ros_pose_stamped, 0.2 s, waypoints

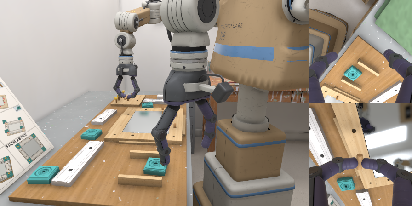R 449 -194 115, 4 7 -100, -82 57 0, 4, tips 0 -12 130, 0 9 130. L 357 349 171, 0 0 -100, 91 41 0, 80, tips 0 48 146, 0 -48 146. Base. Camera 465 691 374, -14 -94 -30, -99 16 -3
right_pose: {position: {x: 0.4487, y: -0.1938, z: 0.1147}, orientation: {x: -0.463, y: 0.885, z: 0.019, w: 0.034}}
right_gripper: {position: 0.0040}
right_thumb: {thumb_x: 0.0000, thumb_y: -0.0118, thumb_z: 0.1296}
right_index: {index_x: 0.0000, index_y: 0.0089, index_z: 0.1303}
left_pose: {position: {x: 0.3565, y: 0.3487, z: 0.1706}, orientation: {x: 0.545, y: 0.838, z: -0.002, w: 0.001}}
left_gripper: {position: 0.0798}
left_thumb: {thumb_x: 0.0000, thumb_y: 0.0484, thumb_z: 0.1461}
left_index: {index_x: 0.0000, index_y: -0.0480, index_z: 0.1463}
base: {forward: 0.0000, left: 0.0000, turn_left: 0.000}

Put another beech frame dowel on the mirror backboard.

right_pose: {position: {x: 0.4461, y: -0.1973, z: 0.1168}, orientation: {x: -0.396, y: 0.918, z: 0.003, w: 0.006}}
right_gripper: {position: 0.0000}
right_thumb: {thumb_x: 0.0000, thumb_y: -0.0070, thumb_z: 0.1267}
right_index: {index_x: 0.0000, index_y: 0.0015, index_z: 0.1264}
left_pose: {position: {x: 0.3563, y: 0.3489, z: 0.1702}, orientation: {x: 0.545, y: 0.838, z: -0.002, w: 0.001}}
left_gripper: {position: 0.0801}
left_thumb: {thumb_x: 0.0000, thumb_y: 0.0487, thumb_z: 0.1461}
left_index: {index_x: 0.0000, index_y: -0.0481, index_z: 0.1462}
